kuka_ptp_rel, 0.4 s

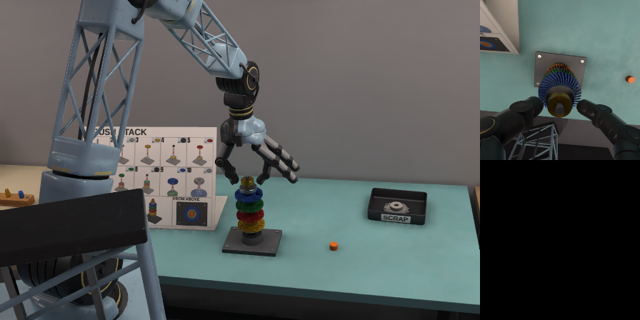R joints 39 26 -1 111 0 43 70, 522 -389 215, 0 -1 -100, -34 -94 1, 45, tips 0 -35 176, 30 124 157, 0 33 178, -30 124 157. Torso joints 553. Camera -808 -191 975, 88 -12 -47, -18 -98 -8

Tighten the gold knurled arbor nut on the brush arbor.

PTP_REL {A1 8.55, A2 0.33, A3 10.37, A4 -0.04, A5 -6.47, A6 0.28, A7 -36.07}
GRIP(45.0)
